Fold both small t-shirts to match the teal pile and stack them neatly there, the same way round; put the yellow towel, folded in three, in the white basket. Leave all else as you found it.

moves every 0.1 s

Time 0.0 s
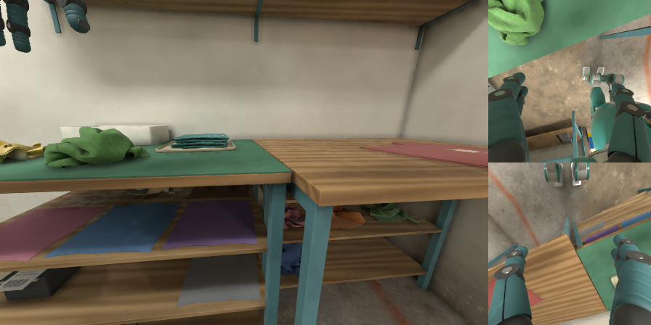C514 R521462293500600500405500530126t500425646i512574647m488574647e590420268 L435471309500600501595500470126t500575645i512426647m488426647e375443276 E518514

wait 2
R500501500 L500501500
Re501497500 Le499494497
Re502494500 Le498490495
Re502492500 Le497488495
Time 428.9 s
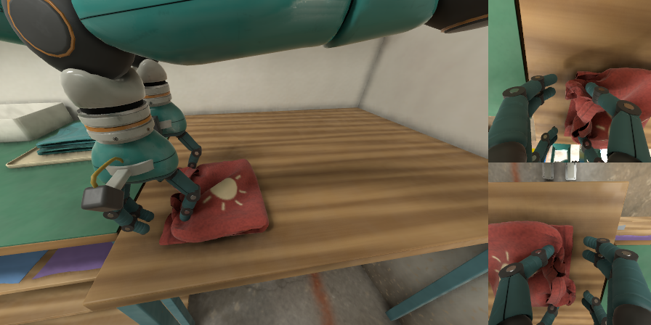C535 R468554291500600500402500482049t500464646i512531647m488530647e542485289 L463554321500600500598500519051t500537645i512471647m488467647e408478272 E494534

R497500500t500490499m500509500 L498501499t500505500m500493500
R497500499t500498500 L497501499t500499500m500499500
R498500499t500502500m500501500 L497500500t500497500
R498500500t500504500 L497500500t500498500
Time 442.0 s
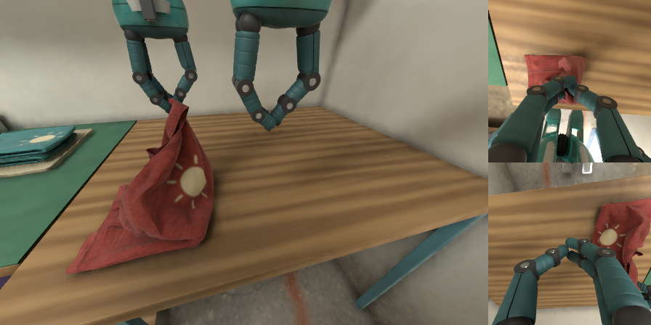C535 R508516300499600507402500482000t500490644i512502646m488502646e583461290 L470517322500600500596500528000t500505646i512502645m488492649e412459275 E494534

Rt500502499i500498499m500498499 L488500491500498500500 B507495489
Rt500513494i500490495m500490495 L485500489500497500500 B508494487
Rt500521488i500483490m500483490 L481500486500497500500 B509493485
Rm500485491 L479500483499497500500 B511492484
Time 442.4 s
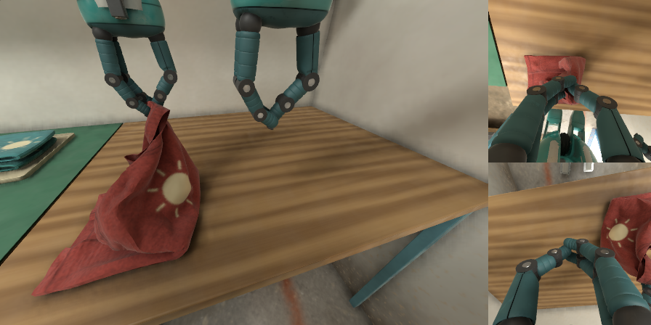C535 R508516300499600507402500482000t500495641i512499644m488499644e583461290 L462517317500600500595500532000t500505646i512502645m488492649e404459270 E494534

Rt500511494i500491495m500491495 L479500482499496500500 B512491482
Rt500503499i500497499m500497499 L478500482500496500500 B512490481
Rt500497502i500502501m500502501 L477500481500496500500 B512490480
Rt500494503i500504502m500504502 L476499479500496500500 B513490480
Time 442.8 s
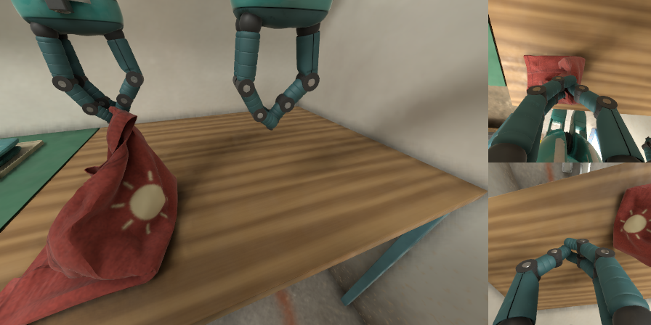C535 R508516300498600507402500482000t500493642i512500645m488500645e583461290 L453517309500600500593500538000t500505646i512502645m488492649e393458263 E494534

L477500479499496500500 B513491480
Rt500496501 L478501480499496500500 B512491481
Rt500502499i500498499m500498499 L480500481499496500500 B511491482
Rt500513494i500490495m500490495 L482499481500497500500 B511491483
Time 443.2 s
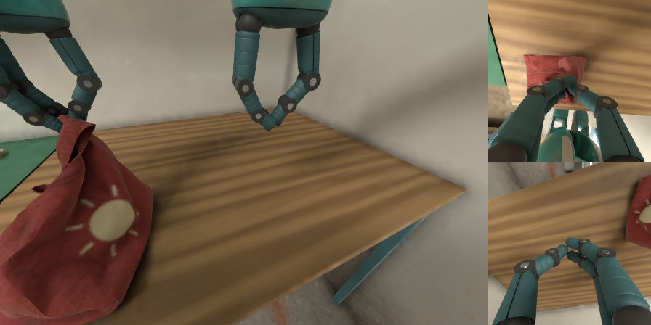C535 R508516300498600507402500482000t500490643i512502645m488502646e583461290 L444517300500600500590500543000t500505646i512502645m488492649e384457254 E494534

Rt500522488i500483490m500483490 L484499482500497500500 B510492485
Rt500519489i500485491m500485491 L486501485 B508494487
Rt500511494i500491495m500491495 L488501488499498500500 B507495489
Rt500503498i500497498m500497498 L491500490500498500500 B505496491
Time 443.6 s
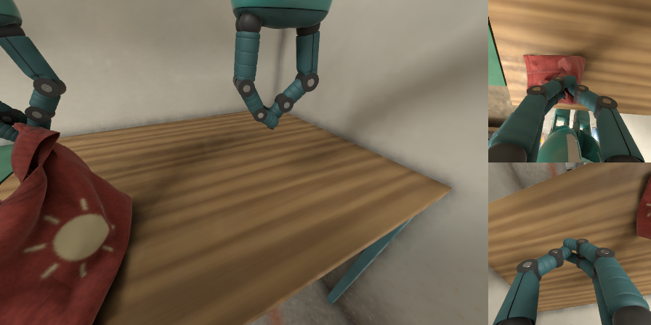C535 R508516300498600507402500482000t500495642i512499644m488499644e583461290 L438517294500600500589500546000t500505646i512502645m488492649e379456248 E494534

Rt500497501i500502501m500502501 L494499494 B504497495
Rt500494502i500504502m500504502 L497500497 B502499497
hold
hold
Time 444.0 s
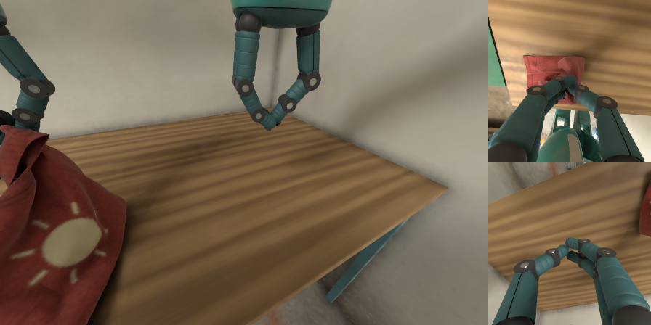C535 R508516300498600507402500482000t500489643i512502646m488502646e584461290 L437517293500600500588500547000t500505646i512502645m488492649e378455246 E494534

Rt500504499i500497499m500497499
Rt500515493i500489494m500489494
Rt500523488i500482490m500482490
Rt500517490i500486492m500486492
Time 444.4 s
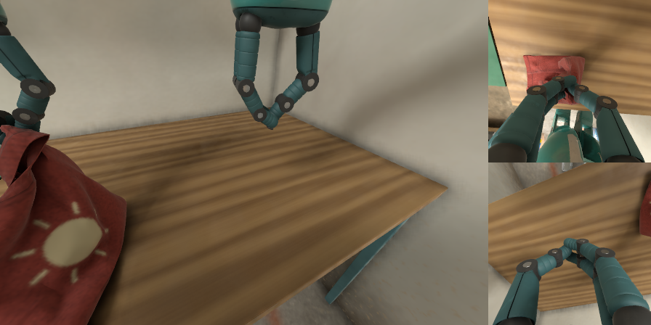C535 R508516300499600507402500482000t500495642i512499644m488499644e584461290 L437517293500600500588500547000t500505646i512502645m488492649e378455246 E494534

Rt500509495i500492496m500492496
Rt500502499i500498499m500498499
Rt500495501i500503501m500503501
Rt500494502i500504502m500504502
hold
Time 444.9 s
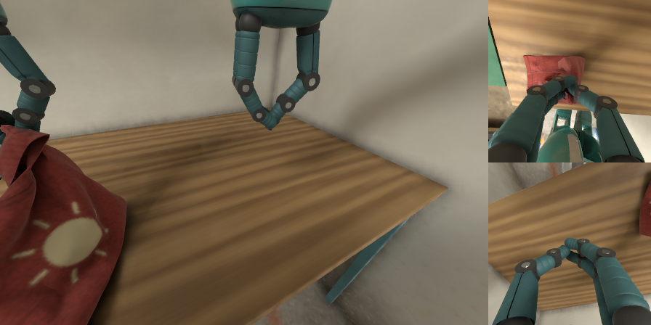C535 R508516300499600507402500482000t500492642i512501645m488501645e584461290 L437517293500600500588500547000t500505646i512502645m488492649e378455247 E494534

Rm500502501
Rt500508497i500494497m500494497
Rt500518491i500486492m500486492
Rt500522488i500482490m500482490
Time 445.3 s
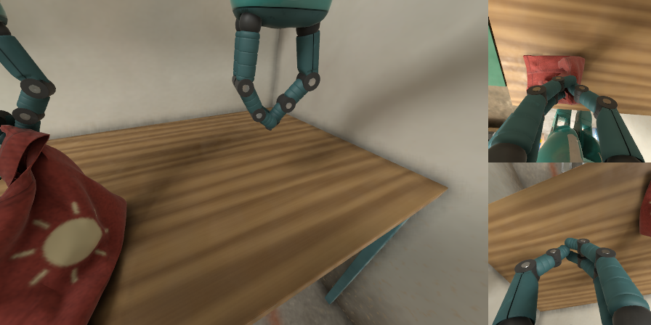C535 R508516300499600507402500482000t500493642i512500644m488500644e584461290 L437517293500600500588500547000t500505646i512502645m488492649e378455247 E494534

Rt500516491i500486493m500486493
Rt500509495i500492496m500492496
Rt500502499i500498499m500498499
Rt500496501i500502501m500502501
Rt500494502i500504502m500504502
hold
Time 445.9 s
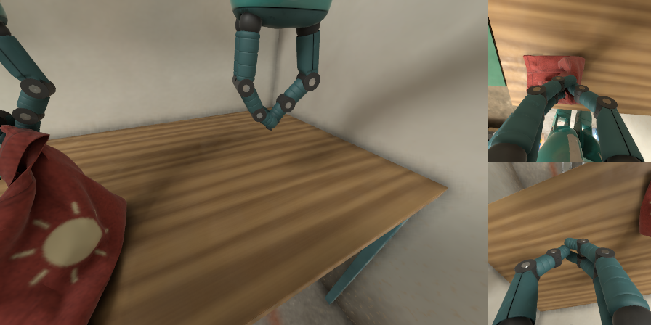C535 R508516300499600507402500482000t500492642i512501645m488501645e584461290 L437517293500600500588500547000t500505646i512502645m488492649e378455247 E494534

hold
Rt500503499i500498499m500498499
Rt500514494i500490495m500490495
Rt500522488i500482490m500482490
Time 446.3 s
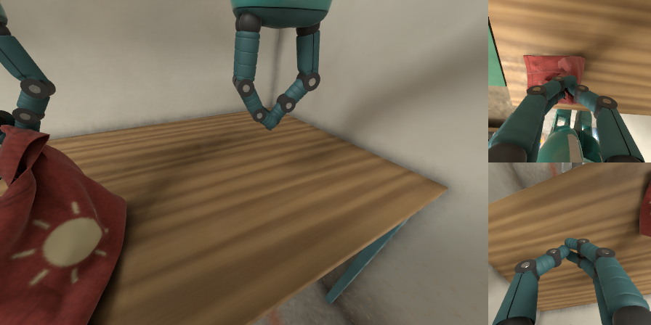C535 R508516300499600507402500482000t500493642i512500645m488500645e584461290 L437517293500600500588500547000t500505646i512502645m488492649e378455247 E494534

Rt500518490i500486491m500486491
Rt500510495i500492495m500492495
Rt500502499i500497499m500497499
Rt500496501i500502501m500502501
Rt500494503i500504502m500504502
Rt500495502
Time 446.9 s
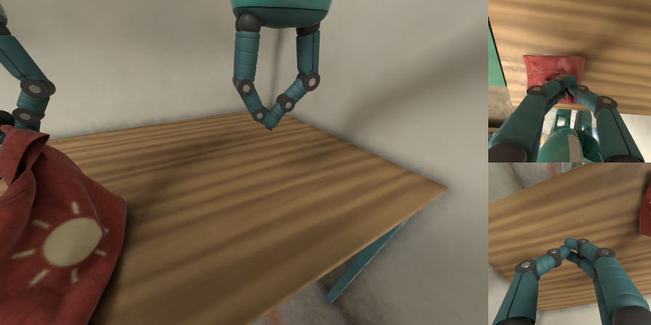C535 R508516300499600507402500482000t500492642i512501645m488501645e584461290 L437517293500600500588500547000t500505646i512502645m488492649e378455247 E494534

hold
Rt500503499i500498499m500498499
Rt500514493i500489494m500489494
Rt500522488i500482490m500482490
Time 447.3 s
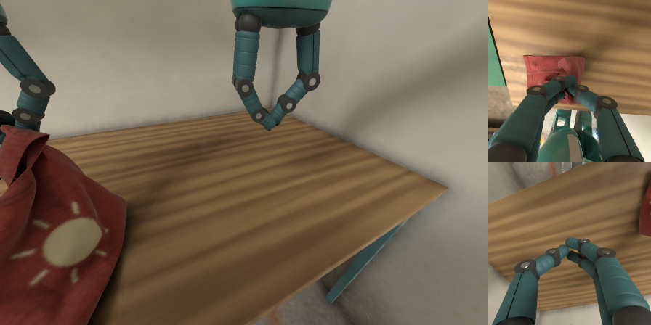C535 R508516300499600507402500482000t500492643i512501645m488501645e584461290 L437517293500600500588500547000t500505646i512502645m488492649e378455247 E494534

Rt500518490i500485492m500485492
Rt500510495i500492496m500492496 E504500
Rt500503499i500497499m500497499 E523503
Rt500496501i500502501m500502501 E551507
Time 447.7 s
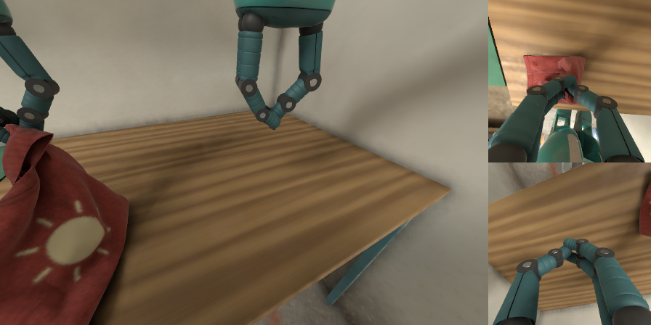C535 R510516300499600507401500484000t500494642i512499644m488499644e585461288 L438517294500600500590500545000t500505646i512502645m488492649e378455249 E496535

Rt500494502i500504502m500504502 E572510
E574511
E553508
Ri500501500m500501500
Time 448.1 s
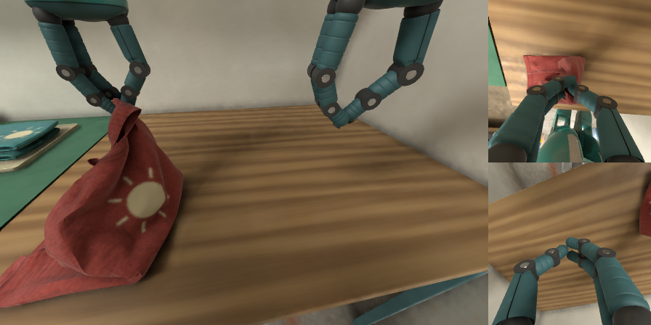C537 R531515295501600507401500512000t500489644i512503646m488503646e599460262 L460516310500600500598500518000t500505646i512502645m488492649e390454283 E512537

hold
Rt500501501i500499500m500499500
Rm500499500
Rt500501500i500499500
Rt500501500
hold
Rt500510496i500492496m500492496
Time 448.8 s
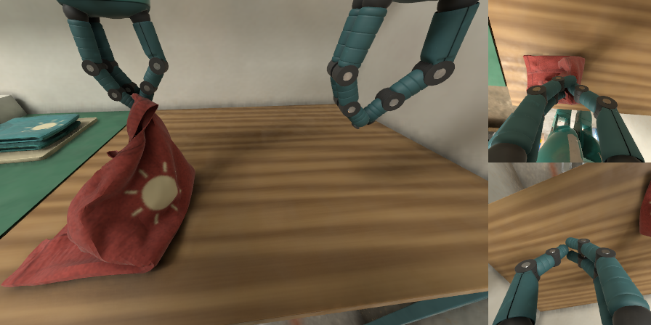C537 R533514294501600507401500516000t500490644i512502646m488502646e600459258 L463516311500600500599500514000t500505646i512502645m488492649e392454288 E514537

Rt500519490i500485492m500485492
Rt500523487i500482490m500482490
Rt500516491i500488493m500488493
R500500500500499500500t500511493i500493495m500493495 L502500500
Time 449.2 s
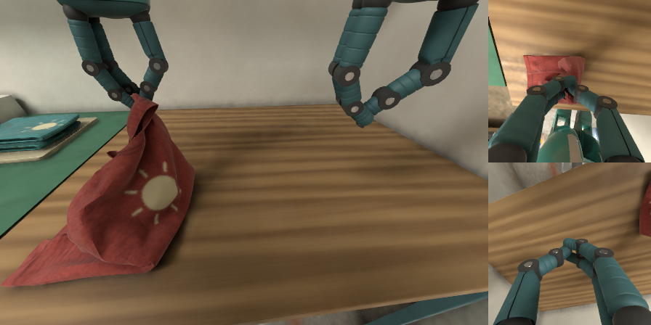C537 R533514294501600507401500516000t500495643i512499644m488499644e600459258 L463516311500600500599500514000t500505646i512502645m488492649e392454288 E514537

R500501499499498500500t500497499i500507500m500507500 L506500501
R501502498498496500500t500484502i500516501m500516501 L512500502
R501502497498495500500t500480503i500522502m500522502 L516500503
R501502497498494500500i500520503m500520503 L521500504
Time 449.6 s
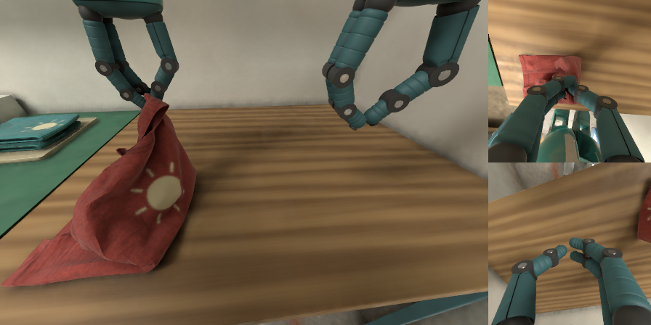C537 R533515293501600505401500511011t500483644i512511645m488511645e601460258 L468516312500600500599500514000t500505646i512502645m488492649e396455290 E514537

R501502496497492500500 L524499505
R501503496497492500500t500498501 L525500505
R501503497497493500500i500502500m500502500 L525500504500499500500
R500503497498495500500i500500499m500500499 L525503504
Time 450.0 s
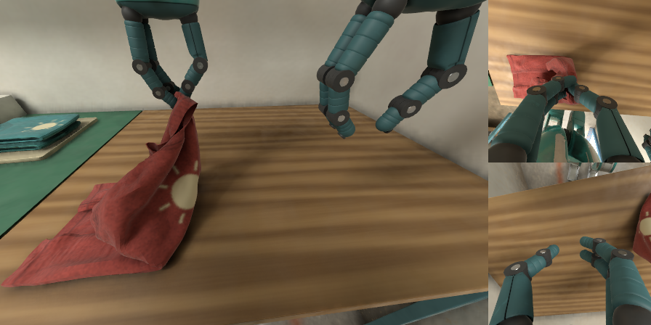C537 R534516291500600501400500500031t500475645i512524647m488524647e601461258 L478516314500600500599500514000t500505646i512502645m488492649e405457296 E514537

R500503496m500499500 L525506505
R501503496 L524511504
R501502497 L523514504
R501502497 L523516504
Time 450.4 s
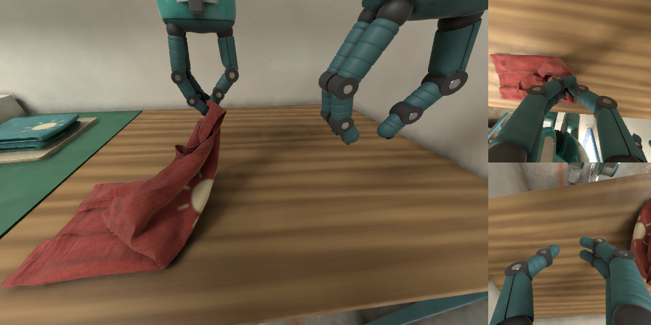C537 R534517290500600500400500498030t500476646i512523646m488523647e601462258 L489520316500600499599500515000t500505646i512502645m488492649e415460300 E514537

R501502497 L521517504
R501502497 L520518503
R500502496 L518519503
R500502496 L517519503
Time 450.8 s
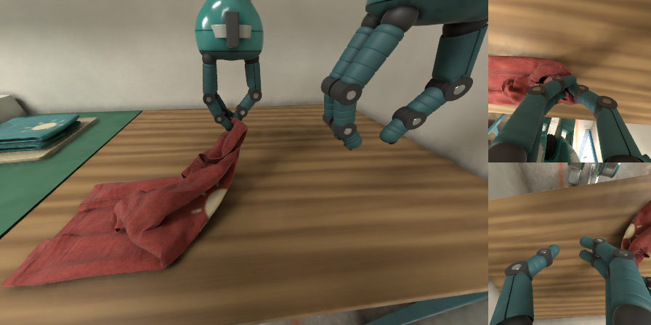C537 R534518288500600500400500498030t500476646i512523646m488523647e602462257 L497528317500600499599500515000t500505646i512502645m488492649e424465302 E514537

R500502497 L517520503
R501502497 L516521503
R501502497 L516522503
R501502497 L516522503
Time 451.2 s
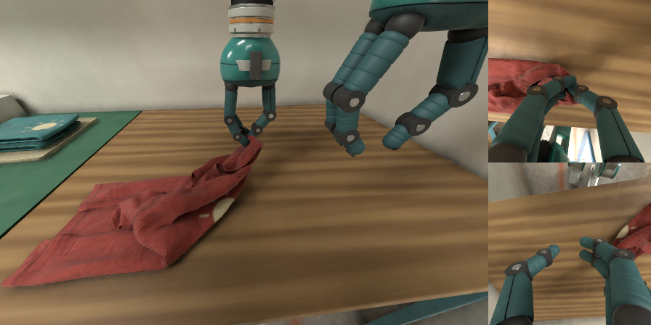C537 R535519287500600500400500498030t500476646i512523646m488523647e603463257 L504537318500600499599500514000t500505646i512502645m488492649e431470302 E514537

R500502498 L516521502501500500500
R500502498 L516521502
R501502498 L516521502
R501502497 L514520502
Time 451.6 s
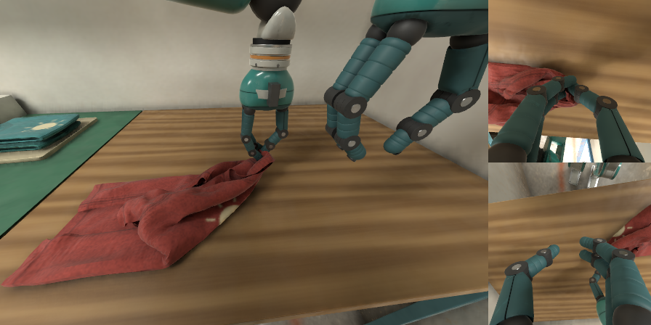C537 R535520286500600500400500498030t500476646i512523646m488523647e603463257 L511546319500600500599500514000t500505646i512502645m488492649e439475302 E514537

L512517502
R500501498 L510513501
R500501498 L508509501
L505505500
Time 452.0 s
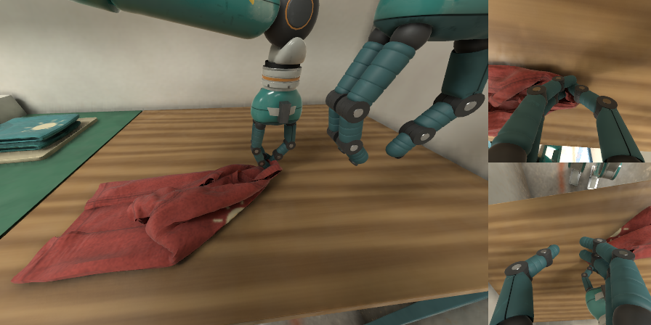C537 R535520285500600500400500498030t500476646i512523646m488523647e604463256 L516552320500600500599500514000t500505646i512502645m488492649e444479301 E514537

L502502500
hold
hold
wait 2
L500502500t500473483m500527486
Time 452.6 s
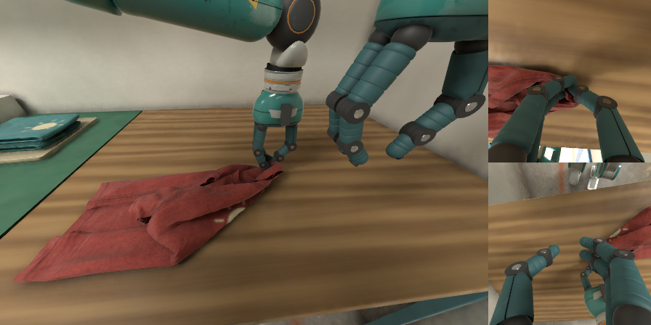C537 R535521285500600500400500498030t500476646i512523646m488523647e604463256 L516552320500600500599500514000t500505646i512502645m488492649e445479301 E514537

L501503500t500483489i500507494m500517490
L501504500t500503497i500489500m500499496
L501503500t500516500i500484501m500487498
Lt500519501i500478502m500485499
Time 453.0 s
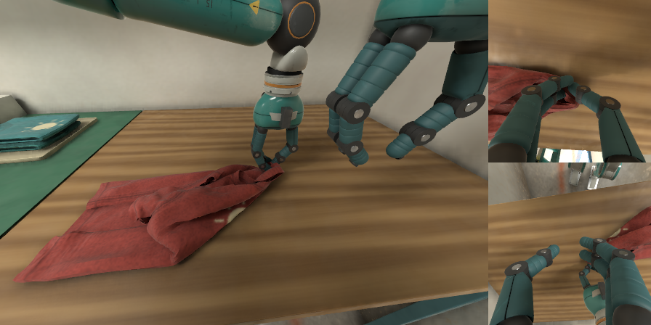C537 R535521285500600500400500498030t500476646i512523646m488523647e604463256 L517554320500600500599500514000t500508644i512495645m488489646e445480301 E514537

Lt500520501m500485500
Lt500509500m500493500
Lt500502500m500498500
hold
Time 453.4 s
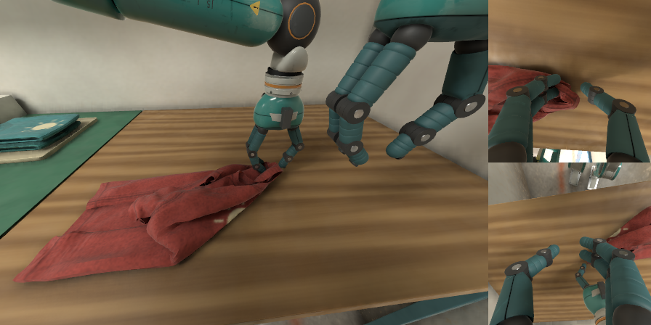C537 R535521285500600500400500498030t500476646i512523646m488523647e604463256 L517554320500600500599500514031t500525645i512478647m488476646e446480301 E514537

hold
hold
hold
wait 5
L504499501
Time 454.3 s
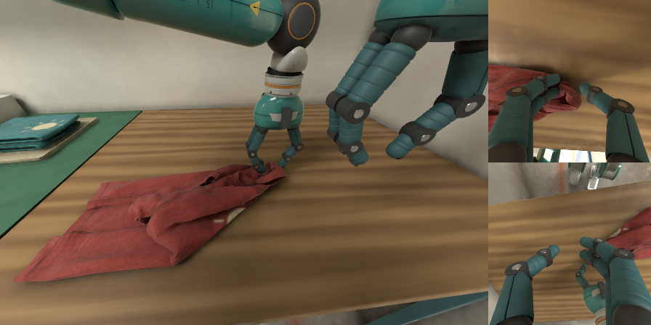C537 R535521285500600500400500498030t500476646i512523646m488523647e604463256 L517554320500600500599500514030t500524645i512477647m488477646e445480301 E514537

L508497502
L510494502
L509490501
L505484502
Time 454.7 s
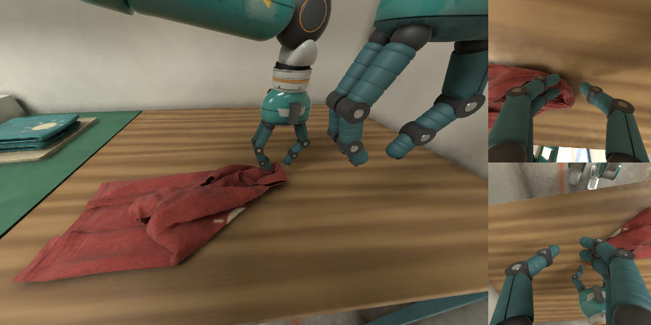C537 R535521285500600500400500498030t500476646i512523646m488523647e604463256 L520551321500600500599500515030t500524645i512477647m488477646e449479301 E514537

L501479502
L498477502
L497477502
L496480502
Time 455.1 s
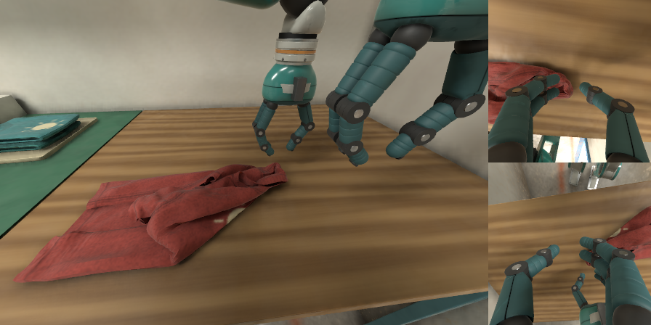C537 R535521285500600500400500498030t500476646i512523646m488523647e604463256 L520542321500600500599500515030t500524645i512477647m488477646e448474302 E514537

L494482501
L491484501
L487486501
L483487501
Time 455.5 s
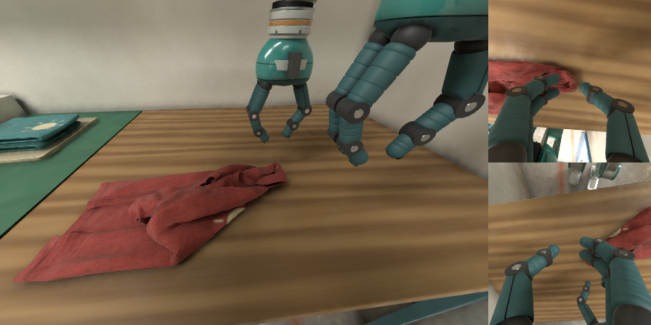C537 R535521285500600500400500498030t500476646i512523646m488523647e604463256 L516535322500600500599500514030t500524645i512477647m488477646e444470303 E514537

L480487500
L477488500
L475490499
L476493499
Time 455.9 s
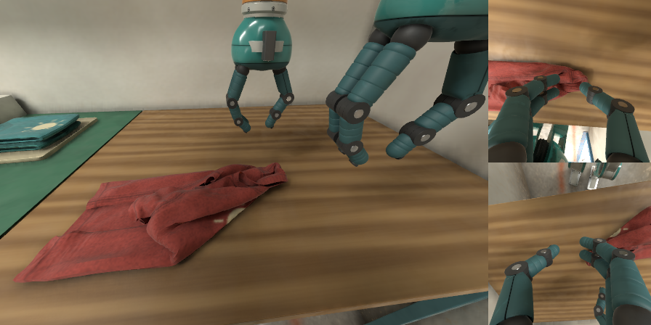C537 R535521285500600500400500498030t500476646i512523646m488523647e604463256 L506530322500600501599500514030t500524645i512477647m488477646e434467303 E514537

L479495499
L483497499
L488498500
L494499500
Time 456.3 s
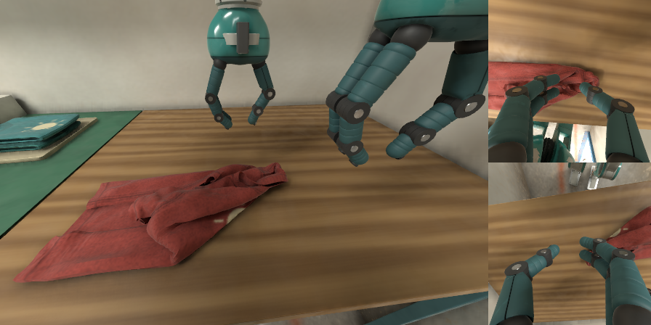C537 R535521285500600500400500498030t500476646i512523646m488523647e604463256 L499528322500600500599500515030t500524645i512477647m488477646e426466302 E514537

L498500500
hold
hold
R499501501500502500500t500501500i500501501m500499500 L497499500
R497501502500504500500i500499501 L493499499
